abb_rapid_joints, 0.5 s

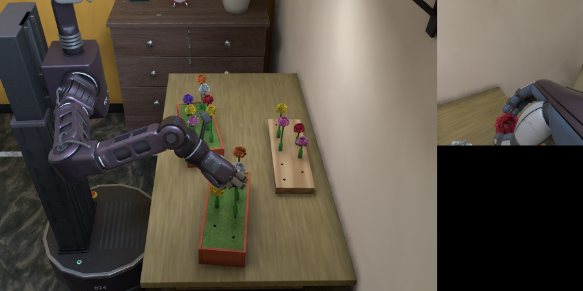R joints 138 84 -118 86 -104 63 -110, 510 -513 214, 47 31 -83, 56 -83 2, 29, tips 12 18 105, 20 58 105, 5 61 105, -8 35 51, -18 34 46. Torso joints 522. Base. Camera 402 -1257 965, 6 76 -65, 100 -8 0
MoveAbsJ [137.9,84.4,-118.4,86.2,-104.5,63.0,-110.4], vmax, fine, tool0;
g_MoveTo 29.3;
Set_thumb [12.1,17.7,104.5];
Set_index [19.9,58.4,105.0];
Set_middle [5.4,61.0,104.9];
Set_ring [-8.4,34.8,51.0];
Set_little [-18.3,33.8,46.3];
Set_torso [522.3];
Set_base [0.0,0.0,0.0];

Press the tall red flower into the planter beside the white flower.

MoveAbsJ [137.5,84.6,-118.4,86.7,-104.8,62.6,-109.8], vmax, fine, tool0;
g_MoveTo 14.1;
Set_thumb [12.1,22.8,103.5];
Set_index [19.9,58.7,105.0];
Set_middle [5.3,57.3,104.0];
Set_ring [-8.0,34.9,51.4];
Set_little [-18.1,33.8,46.3];
Set_base [-0.1,-0.2,0.0];
